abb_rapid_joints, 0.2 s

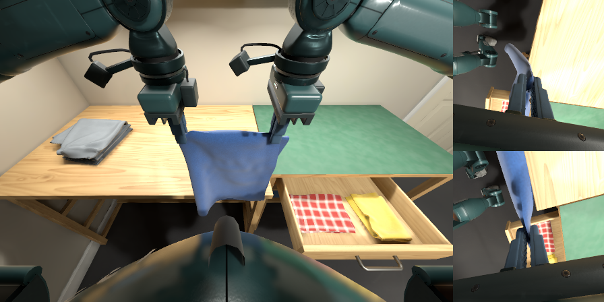R joints 108 35 -78 116 109 -102 -5, 359 -102 1111, 7 0 -100, 100 -1 7, 7. L joints 107 33 -78 115 108 -103 -5, 361 94 1110, 7 0 -100, 100 0 7, 9. Torso joints 384. Base. Head 0 45. Camera 109 -1 1315, 71 0 -71, 0 -100 0
T_ROB_R: MoveAbsJ [107.8,34.8,-78.3,115.7,109.0,-102.2,-5.4], vmax, fine, tool0;
T_ROB_R: g_MoveTo 6.9;
T_ROB_L: MoveAbsJ [107.3,33.3,-78.1,114.8,108.4,-102.5,-5.3], vmax, fine, tool0;
T_ROB_L: g_MoveTo 8.7;
Set_torso [384.2];
Set_base [0.0,0.0,0.0];
Set_head [0.1,45.1];

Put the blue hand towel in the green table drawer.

T_ROB_R: MoveAbsJ [107.7,34.6,-78.4,115.4,109.0,-102.3,-5.5], vmax, fine, tool0;
T_ROB_R: g_MoveTo 4.2;
T_ROB_L: MoveAbsJ [107.1,33.3,-78.1,114.3,108.6,-102.7,-5.8], vmax, fine, tool0;
T_ROB_L: g_MoveTo 5.5;
Set_base [-15.3,-15.0,0.1];
Set_head [0.1,45.0];
